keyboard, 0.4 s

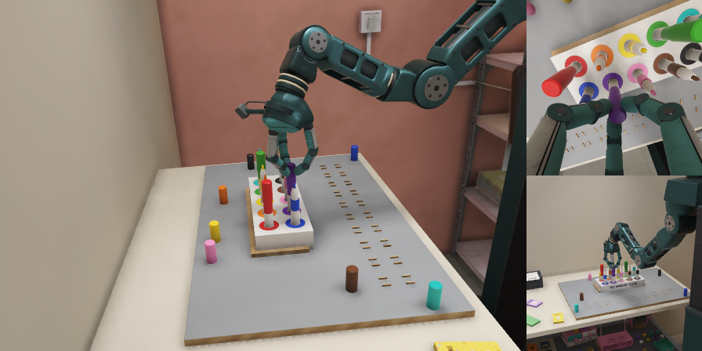R 35 340 783, 2 100 5, 72 -5 70, 13, tips 0 -12 150, 15 9 151, -13 8 151. Camera 498, -2 41 91, 100 6 0

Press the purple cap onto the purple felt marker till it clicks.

> f8 z3 thumb 0 -22 13 index 31 19 22 middle -32 14 21
